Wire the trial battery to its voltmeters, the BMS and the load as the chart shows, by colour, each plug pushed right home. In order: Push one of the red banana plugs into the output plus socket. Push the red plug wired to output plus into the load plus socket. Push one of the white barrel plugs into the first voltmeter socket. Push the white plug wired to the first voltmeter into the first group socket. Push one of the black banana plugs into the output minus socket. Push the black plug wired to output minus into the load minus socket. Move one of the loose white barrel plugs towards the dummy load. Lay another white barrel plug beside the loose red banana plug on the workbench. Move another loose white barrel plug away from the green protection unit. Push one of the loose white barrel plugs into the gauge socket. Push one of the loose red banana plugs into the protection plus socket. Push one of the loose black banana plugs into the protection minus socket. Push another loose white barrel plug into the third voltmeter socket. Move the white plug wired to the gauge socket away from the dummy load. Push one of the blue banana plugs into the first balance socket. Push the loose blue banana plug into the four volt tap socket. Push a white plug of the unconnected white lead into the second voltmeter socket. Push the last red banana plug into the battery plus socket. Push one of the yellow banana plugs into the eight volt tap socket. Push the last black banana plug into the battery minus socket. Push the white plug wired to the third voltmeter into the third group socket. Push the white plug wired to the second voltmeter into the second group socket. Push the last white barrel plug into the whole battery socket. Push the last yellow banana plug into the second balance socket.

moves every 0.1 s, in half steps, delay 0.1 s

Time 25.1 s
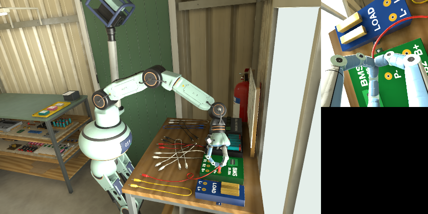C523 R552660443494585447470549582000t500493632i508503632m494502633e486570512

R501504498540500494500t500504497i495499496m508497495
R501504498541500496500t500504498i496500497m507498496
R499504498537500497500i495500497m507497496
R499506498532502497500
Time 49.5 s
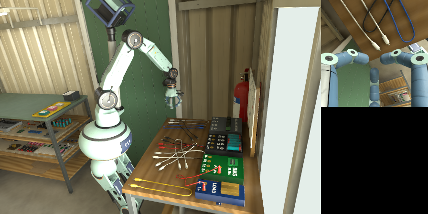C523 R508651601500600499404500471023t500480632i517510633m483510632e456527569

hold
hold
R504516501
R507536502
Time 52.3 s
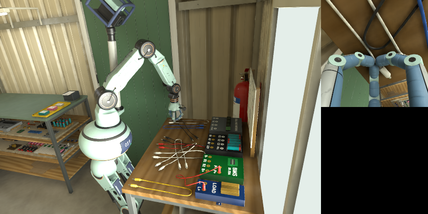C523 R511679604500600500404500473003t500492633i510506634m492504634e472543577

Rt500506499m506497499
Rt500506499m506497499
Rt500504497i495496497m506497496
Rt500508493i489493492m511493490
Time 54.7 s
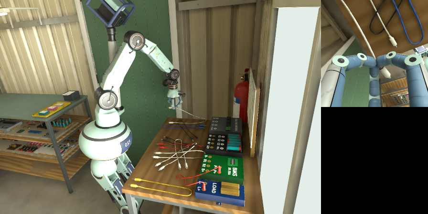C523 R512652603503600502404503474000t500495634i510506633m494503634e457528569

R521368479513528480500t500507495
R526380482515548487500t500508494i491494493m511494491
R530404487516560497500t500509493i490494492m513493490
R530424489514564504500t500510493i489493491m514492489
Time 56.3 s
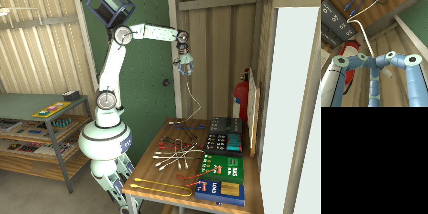C523 R539589592516597517495483598000t500496633i509506633m494504634e447520556

R536458487515562510500
R531454485515564510500
R527448479515564510500
R526444474517564508500
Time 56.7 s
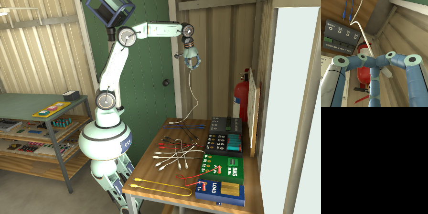C523 R545581590516596521537474589000t500496633i509505633m494504634e450522556

R516434468518562503500
R505422461519562501500
R489420457518556499500
R479426456516550497500
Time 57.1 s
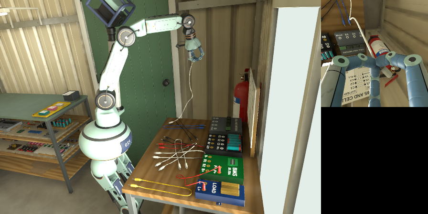C523 R549566583524594525574466557000t500496633i509505633m494504634e449521553

R474434460513544496500
R471442465513538496500
R469446465512534497500
R467448466512532497500t500509492i488494491m514491488
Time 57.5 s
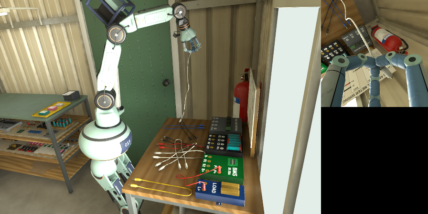C523 R543549573536590526588458521000t500496633i509505633m494504634e435515549

R465448467512532497500t500506495i492496494m510494492
R463450465512532497500t500506496i493496495m509494493
R461454466511530495500
R461454466511530495500
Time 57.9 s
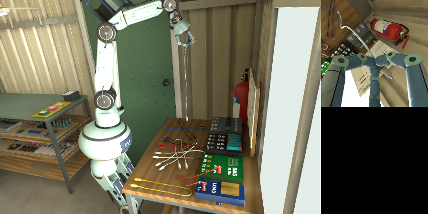C523 R535538565545586524589455495000t500495634i510505633m494504634e423512547

R459456466513530494500
R456456465513530494500
R454458465511528495500
R454462465511528495500
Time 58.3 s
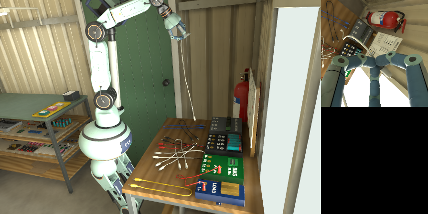C523 R526528557554581521583452471000t500495634i510505633m494504634e410511547

R452462466512530492500
R450466465512530492500
R447476463511528495500
R447492463512526497500
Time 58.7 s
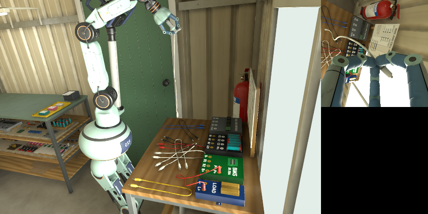C523 R517521550562577516573452451000t500495634i510505633m494504634e400511548

R464520475513520500500
R485548490515514508500
R505564503516508512500
R515568510515502514500
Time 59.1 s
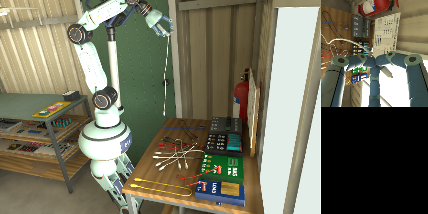C523 R509526545563576515564460435000t500495634i510505633m494504634e391512552

R519566515515500514500
R522564517517500514500
R522562518517500516500
R522562518517500516500
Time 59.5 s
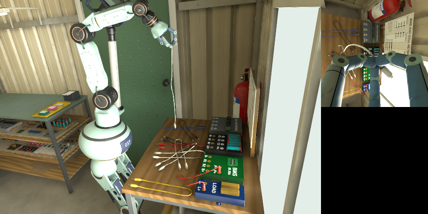C523 R513541549555580524567475430000t500495634i510505633m494504634e397511551

R525564520517500514500
R525562520517502514500
R523564522519502515500
R526570526522502517500
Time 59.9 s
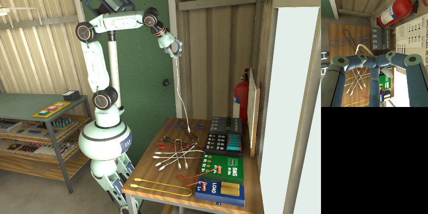C523 R518554553547582533568490428000t500495634i510505633m494504634e403511549

R532582530523502520500
R535592535525504522500
R539606541531508526500
R541620548536512529500t500508494i491496493m511493491
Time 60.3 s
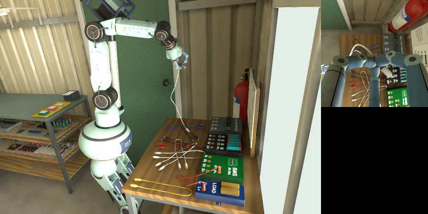C523 R525574561533581549566517427000t500495634i510505633m494504634e422512546

R546628555538514530500t500509493i489495492m512492490
R546630557539516532500t500510493i488494492m514492489
R548628557536520531500t500511492i487494490m515491487
R552632558534522532500t500511491i486493489m516490486
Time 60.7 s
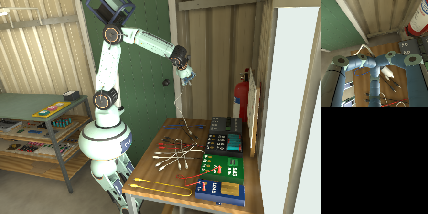C523 R535602574521571567549552430000t500496634i510505633m495504634e448520542

R558628556531524528500
R568626553526524524500
R581616543521522515500
R594608531517520508500
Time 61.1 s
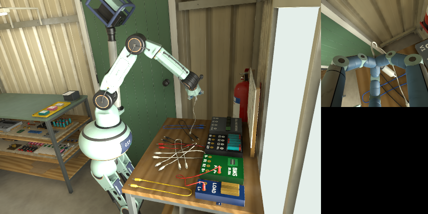C523 R547627585519560577527573437000t500496634i510505633m495504634e468534542

R605594517511516501500
R606576506506510492500
R596560499502506487500
R580542495500504485500
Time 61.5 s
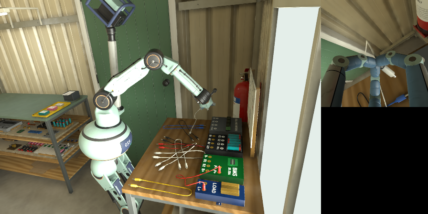C523 R571649590526553581520579442000t500496634i510504633m495504634e490561542

R551522495499502490500
R520506498
hold
Rt500508494i490495493m511492491
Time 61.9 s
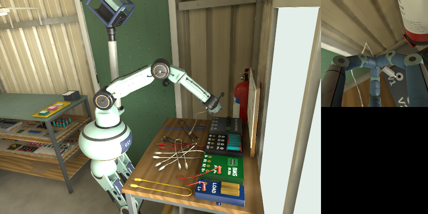C523 R580654589529552580523578441000t500496634i510504633m495504634e493567542

R500500500499502498500t500506495i492497495m508494493
hold
R504500499501500498500m509493492
R514504498501500496500m509494493
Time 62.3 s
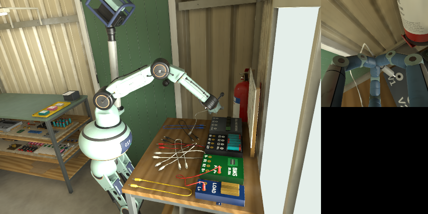C523 R580654589530552580523577441000t500495634i511505633m495505634e492567542

R518508499
Rt500506496
hold
R500500500
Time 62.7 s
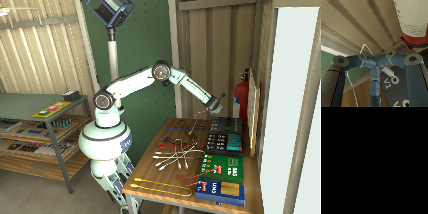C523 R582655589531551580525577441000t500495633i511505633m495505634e494570542

hold
hold
hold
hold
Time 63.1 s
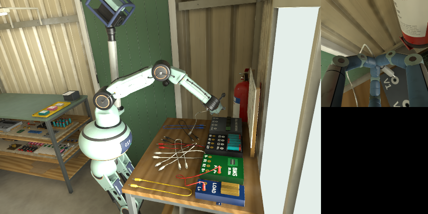C523 R582655589531551580525577441000t500495634i511505633m495505634e494570542

R493510498
R488520495
R491520497
R496516501
